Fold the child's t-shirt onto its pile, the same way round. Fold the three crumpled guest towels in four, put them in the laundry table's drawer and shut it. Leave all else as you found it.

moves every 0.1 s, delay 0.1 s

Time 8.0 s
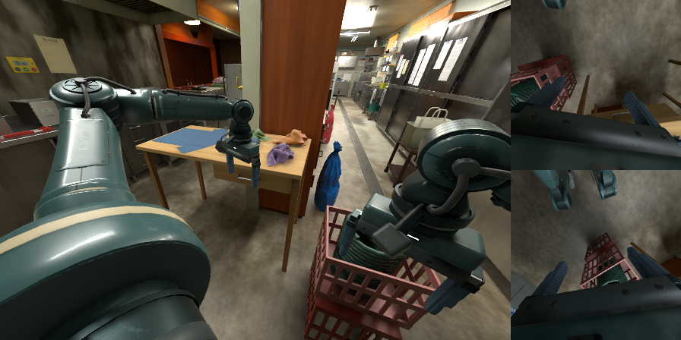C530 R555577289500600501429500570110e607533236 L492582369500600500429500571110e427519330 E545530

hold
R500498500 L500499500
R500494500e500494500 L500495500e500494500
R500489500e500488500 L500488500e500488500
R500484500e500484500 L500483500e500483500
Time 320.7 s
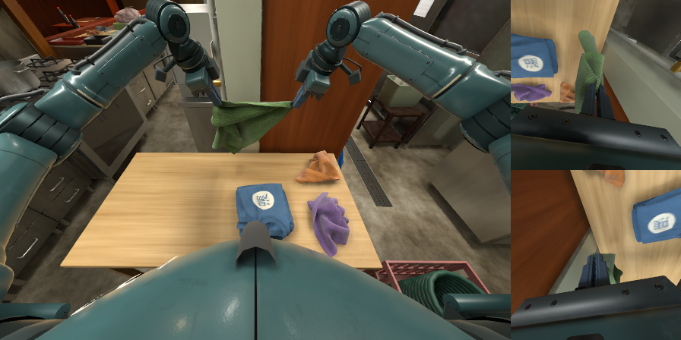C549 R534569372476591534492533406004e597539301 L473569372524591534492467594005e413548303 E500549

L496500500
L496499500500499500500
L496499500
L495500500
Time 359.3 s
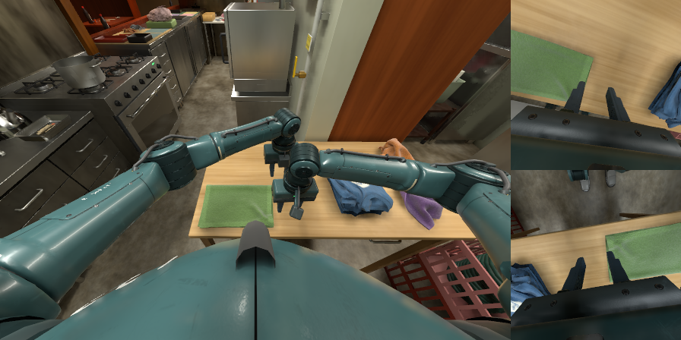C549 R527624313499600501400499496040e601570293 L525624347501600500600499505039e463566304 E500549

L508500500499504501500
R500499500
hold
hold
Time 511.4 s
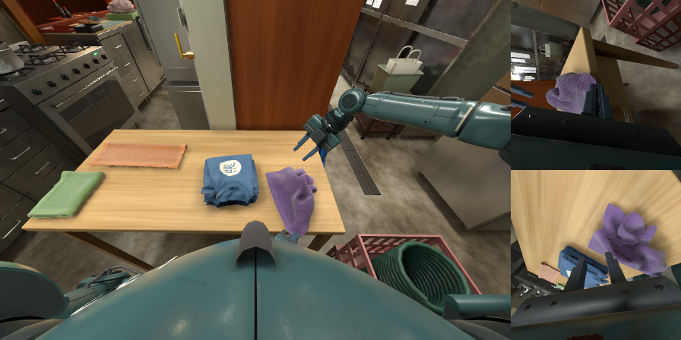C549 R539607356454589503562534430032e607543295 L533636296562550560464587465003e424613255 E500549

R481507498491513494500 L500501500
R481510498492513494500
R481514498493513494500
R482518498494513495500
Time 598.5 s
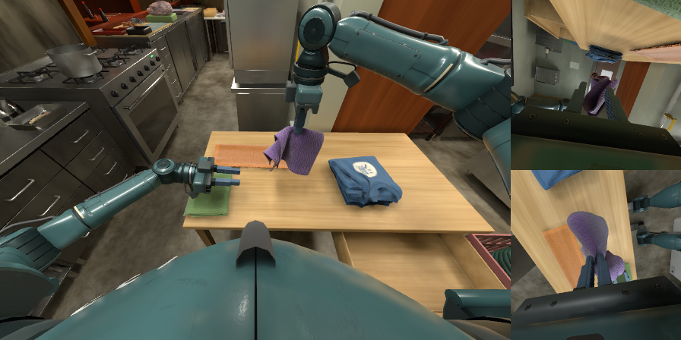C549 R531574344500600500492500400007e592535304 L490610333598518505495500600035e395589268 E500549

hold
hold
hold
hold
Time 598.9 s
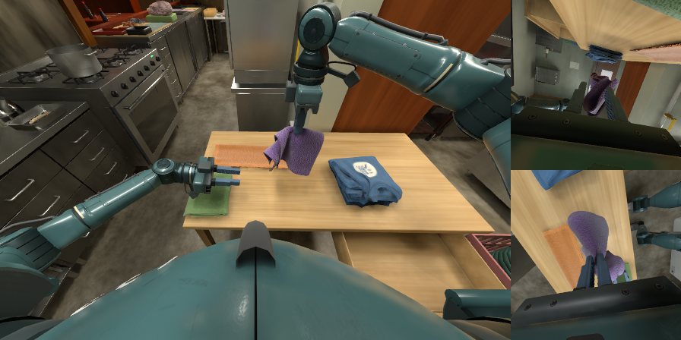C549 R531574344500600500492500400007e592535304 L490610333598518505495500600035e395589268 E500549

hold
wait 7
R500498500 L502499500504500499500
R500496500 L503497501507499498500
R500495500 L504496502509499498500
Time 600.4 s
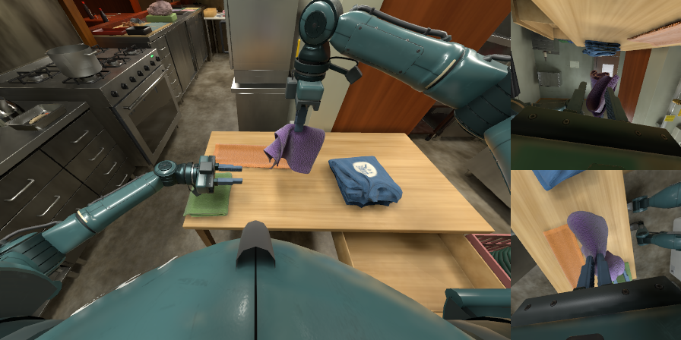C549 R531571344500600500492500400007e592534304 L492607334599512510493480598035e396592266 E500549

R500493500 L506494502514499496500e507509495
R500493500 L506493503515498496500
R500494499e500493499 L505494503515498497503
R500494499e501491498 L506494502516499497500
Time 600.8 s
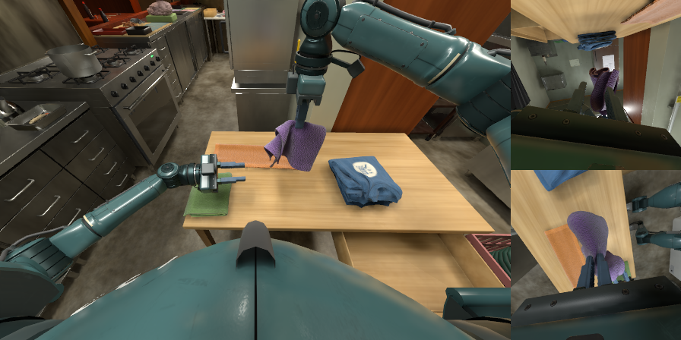C549 R531569344500600500492500400007e591532303 L494605335599504514489460591035e400596264 E500549

R501493500 L506494502516499497500
R501493501 L507493503516498496500
R500493500e499492499 L507493503517498496500
R500493500e499491499 L506493503517498496500
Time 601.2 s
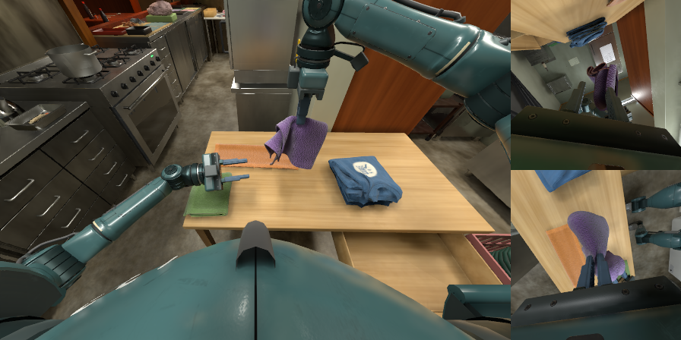C549 R531566344500600500492500400007e591529303 L497602336599496516485439578038e405602263 E500549

R500492500 L506493502517499496500
R500493500 L506493503517499497500
R500493500e500493498 L507494503516498497500
R500493500e499491498 L506494503516498496500
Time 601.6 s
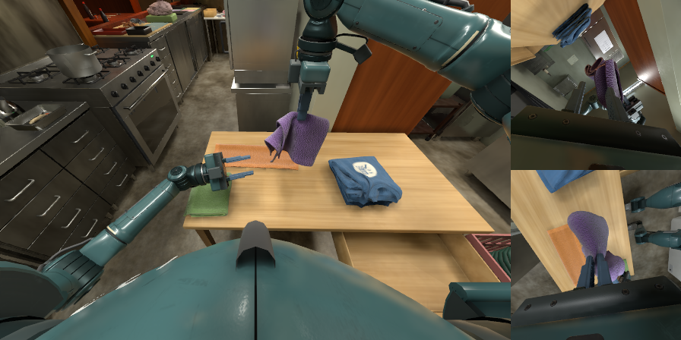C549 R531563344500600500492500400007e591526302 L500599337598487516480422559038e412606262 E500549

R500493500 L506493502516499496500
R500494500500500500500 L506493502515499497500e520508500
R500494500 L505494503514499497503e520508499
R500494500 L505495502513499497500e520507500
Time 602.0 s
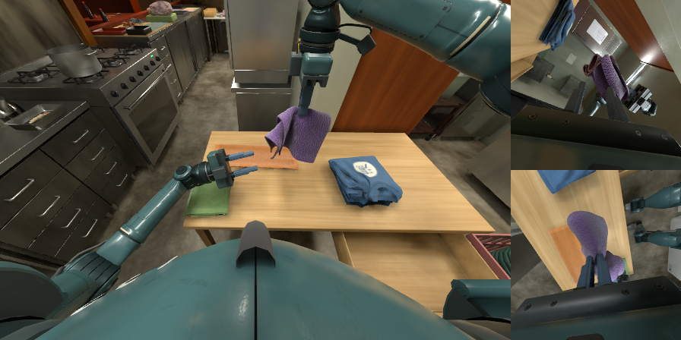C549 R531560344500600500491500400007e590524302 L502596338597478513474411538039e420610262 E500549

R499495500e499493498 L505495502513498497500e520507500
R499495500e500490497 L505495502512499498500e518505501
R500495500e500491497 L504496502511499498500e518504502
R500496500 L504495502510499498500e521505500
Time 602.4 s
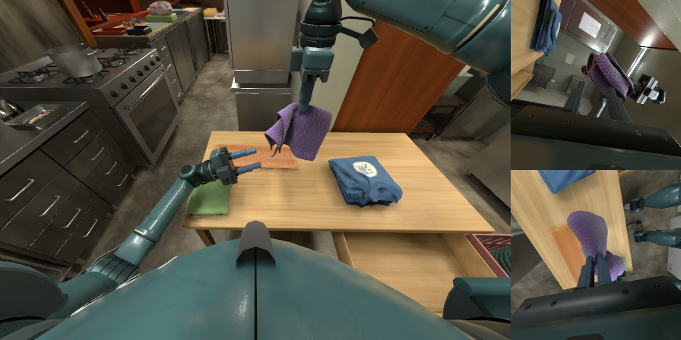C549 R531557344500600500491500400007e590520301 L505594339595472510470407520041e429612263 E500549

R500497500 L503497501507499498500e523505499
L502498500504500499500
R500499500
hold
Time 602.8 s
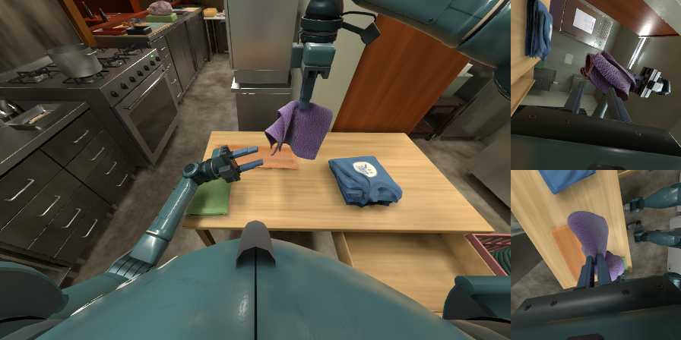C549 R531556344500600500491500400007e590520301 L506593340595469508468406511041e435613263 E500549

hold
hold
hold
hold
hold
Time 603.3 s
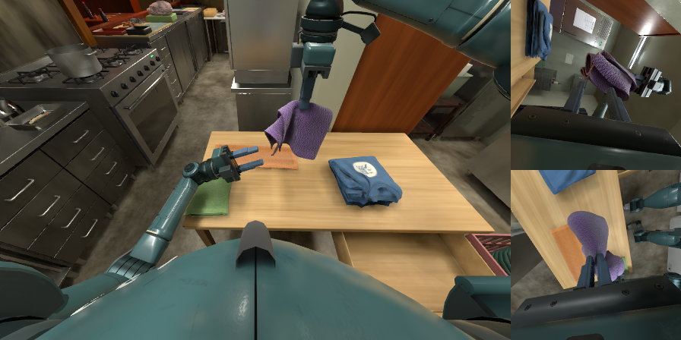C549 R531556344500600500491500400007e590520301 L506593340595469508468406511041e435613263 E500549

hold
hold
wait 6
L503500501
L506500502
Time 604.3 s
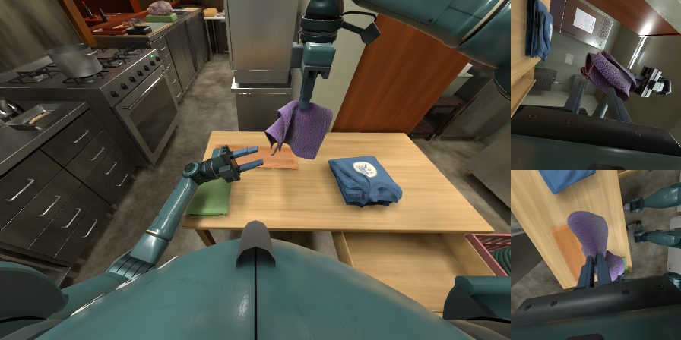C549 R531556344500600500491500400007e590520301 L506593340595469508468406511041e435613263 E500549

L509500502e510501501
L510500502e512502500
L510501502e510501501
L511500502e509500501
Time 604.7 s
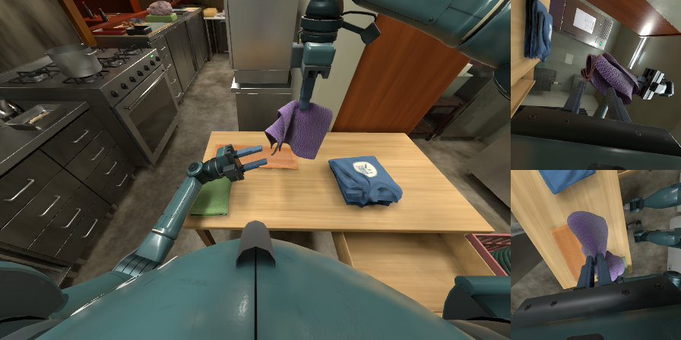C549 R531556344500600500491500400007e590520301 L510593340595469508468406511041e439613264 E500549

L511499502e509499501
L511499502
L510498502
L510498501
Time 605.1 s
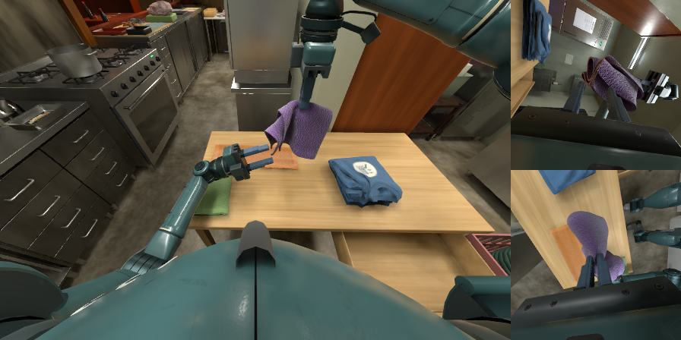C549 R531556344500600500491500400007e590520301 L515593341595469508468406511041e443613265 E500549

L509497501
L507497500500499500492
L504498500
L501499500499500500491
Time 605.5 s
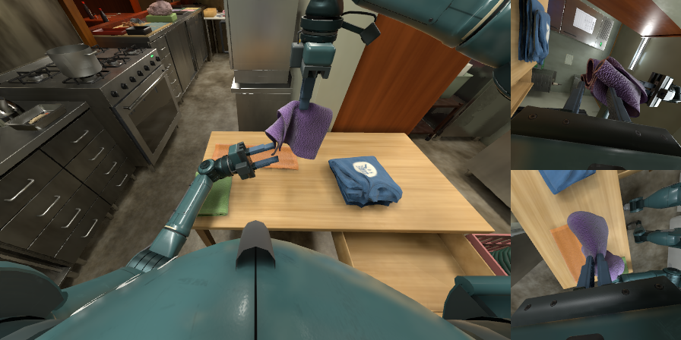C549 R531556344500600500491500400007e590520301 L518592342595469509468406511035e445613265 E500549

L500499500500500500493
L499499500500500500500
hold
L500499500
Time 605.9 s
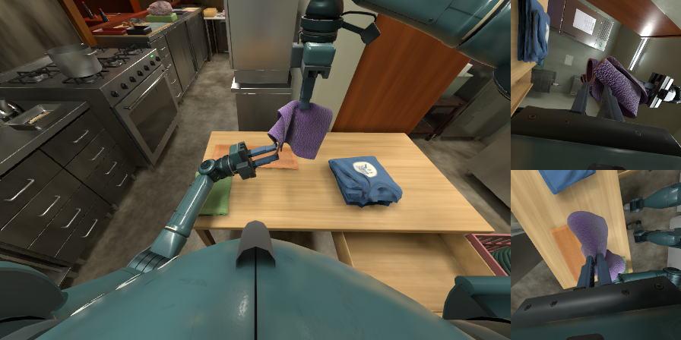C549 R531556344500600500491500400007e590520301 L518591342595469509468406511025e444613265 E500549

L500499500500500500493
hold
hold
hold
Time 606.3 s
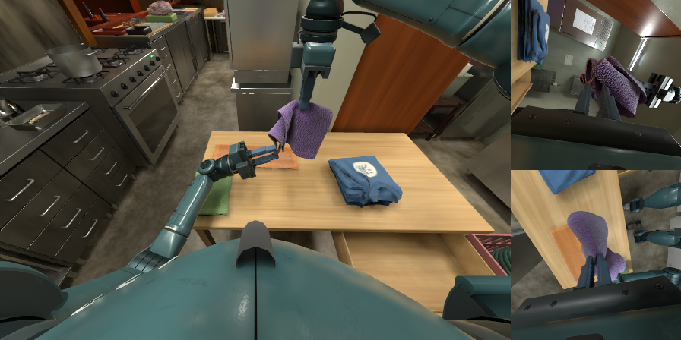C549 R531556344500600500491500400007e590520301 L518591342595469509468406511018e444613265 E500549

L500500500500500500493
L500499500
hold
hold
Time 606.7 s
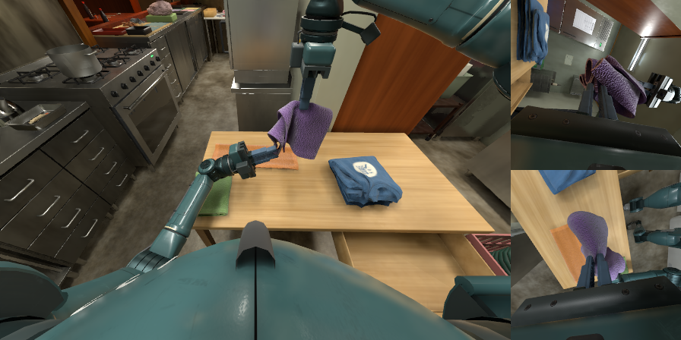C549 R531556344500600500491500400007e590520301 L518591342595469509468406511011e444613265 E500549

hold
hold
hold
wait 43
L500500500500500500496
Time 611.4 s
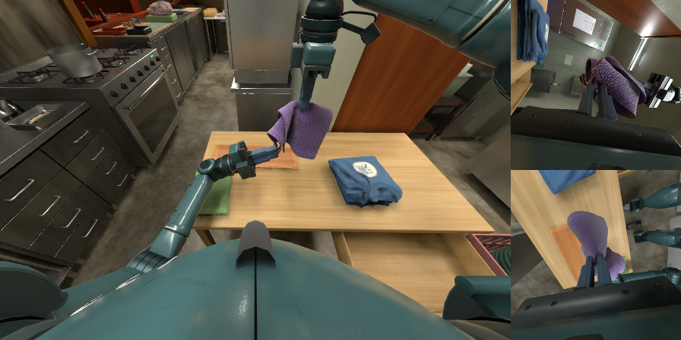C549 R531556344500600500491500400007e590520301 L518591342595469509468406511011e444613265 E500549

L500499500
L500499500500500500497
L500499500
L500500500500500500497
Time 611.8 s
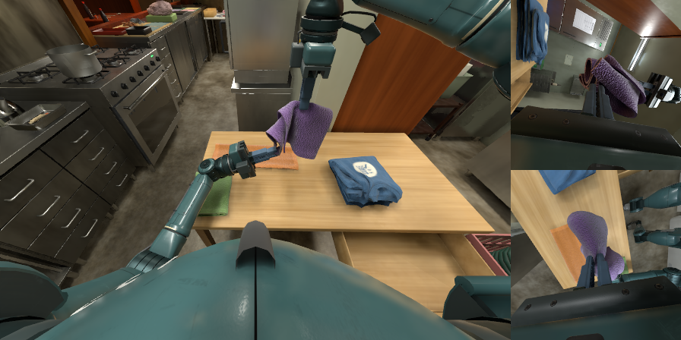C549 R531556344500600500491500400007e590520301 L518590342595469509468406511003e444613265 E500549

L500500500
hold
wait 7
R500501500 L499500499497501500500
R500502501501499500500 L498500499493501501500
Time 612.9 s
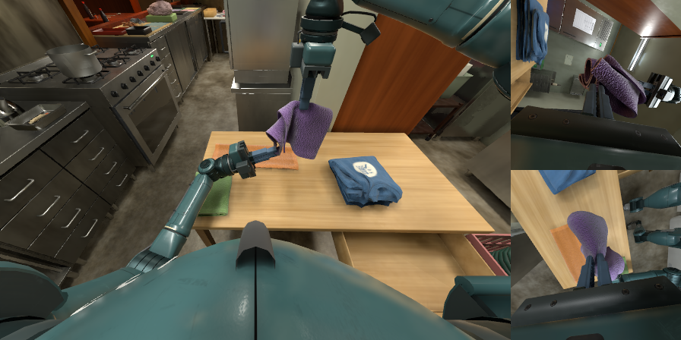C549 R531556344500600500491500400007e590520301 L518590342595469509468406513003e444613265 E500549

R500504502 L498500498491501501500
R500504502 L498500498491501501500
R500504502501500500500 L497500498490501501500
R500504502 L497499498489501501500
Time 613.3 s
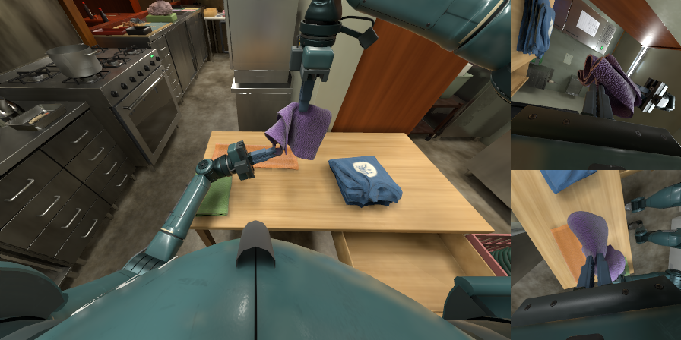C549 R531558345500600502491502400007e590521301 L517590341595472512470408527003e442613263 E500549

R500504502501499500500 L497500498489501501500
R500504503501499500500 L497500498488501502500
R500505503501499500500 L497500498487501502500
R499505502501499500500 L497500498487501501500
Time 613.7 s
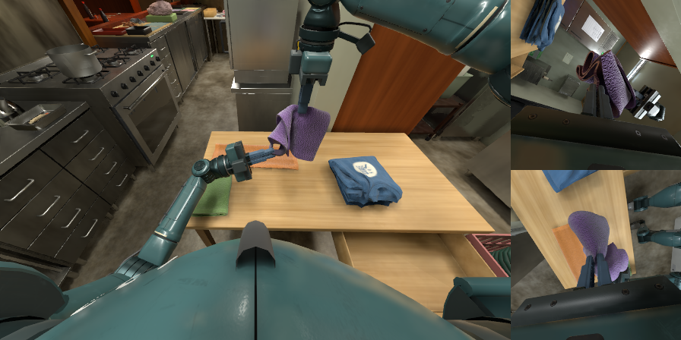C549 R531560346500600503492503400007e590522302 L516590340596477515473414543003e438614262 E500549

R499506502 L497500497487501501500
R500506503502500500500 L497500497486502502500e485498500
R500506503 L496500498485502502500
R500506503501499500500 L496499498485501502500
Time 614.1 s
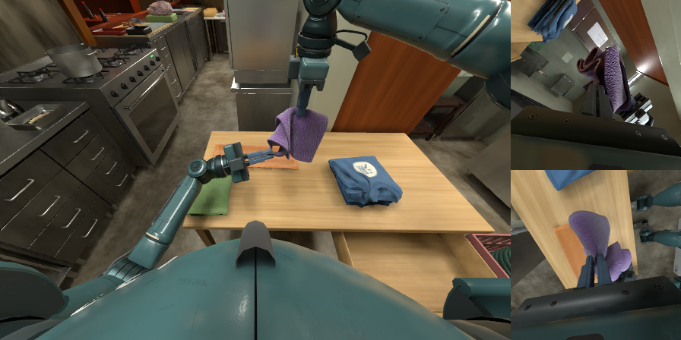C549 R531563347500600505492505400007e591523302 L514590339597483517476425561003e432613261 E500549

R500506503501499500500 L497500498485501502500
R500506503502499500500 L496500498484502501500
R500506503 L497500498484502501500
R500506503502500500500 L497500498484502502500
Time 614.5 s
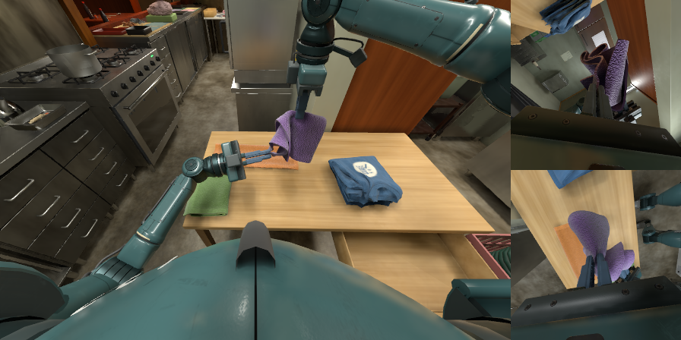C549 R531565349500600507493507400007e591524302 L513590338598489519478441578003e427612262 E500549

R500507504 L497500498483502502500
R500507504501499500500 L497500498483501502500
R499507503502499500500 L497500498483501502500
R499507503 L497500498483502502500e485491508
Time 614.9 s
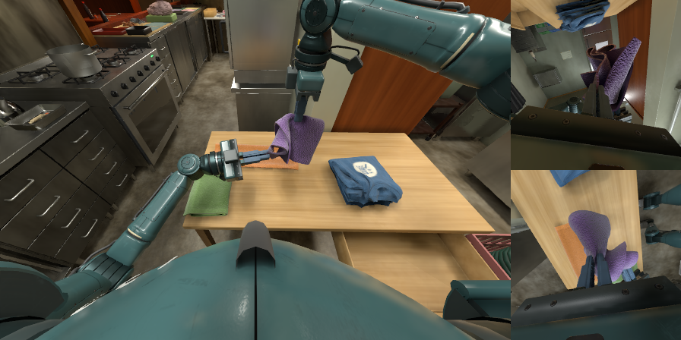C549 R531569350500600509493509401007e591526302 L511590337598497519482462591003e421609263 E500549

R500507503502500500500 L497500499482502503500
R500507504 L497500499482502502500
R500507504502499499500 L498500499482502502500
R500507503 L499500499482501502500
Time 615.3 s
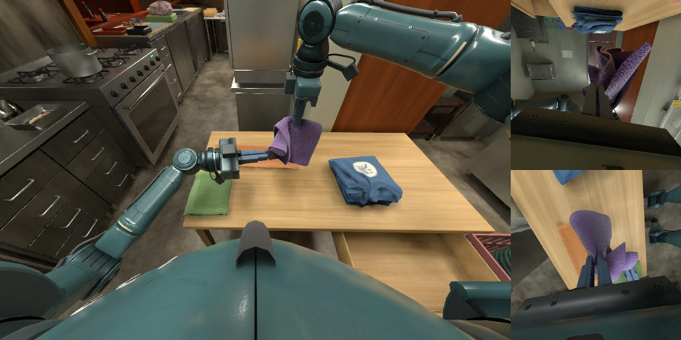C549 R531572352500599511493511401007e591527303 L510590337599505516485487598003e416605267 E500549

R499507503502499500500 L499500500482499501500
R500507503 L499500500484498501500
R500504502501500500500 L499500500490498500500
R500501501
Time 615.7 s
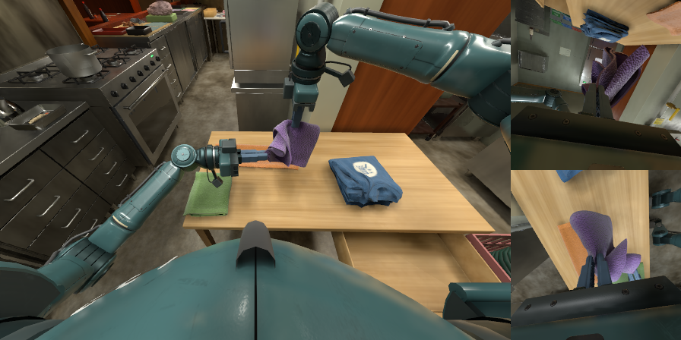C549 R531574353500599513494513401007e591529303 L510590337598510516483508598003e413603269 E500549

hold
hold
R500500500 L500500500498500500500
R500503501501500500500 L500500500492497500500
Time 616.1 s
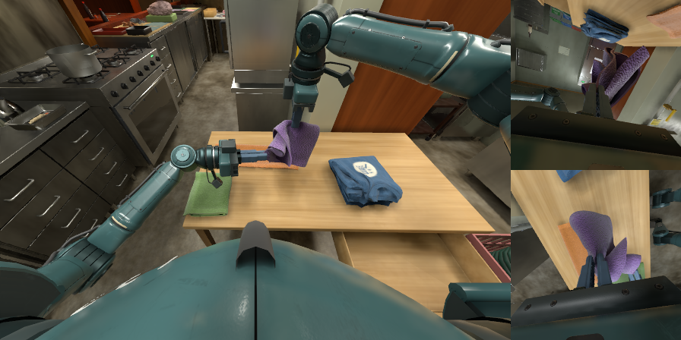C549 R531574353500599513493513401007e591529303 L510590337598510516483510598003e413603268 E500549

R500507503 L499500500486495500500
R500508504502500500500e500499500 L499500500483494500500
R500508504 L499500500483493500500
R499506503502499500500 L498501500483493500500
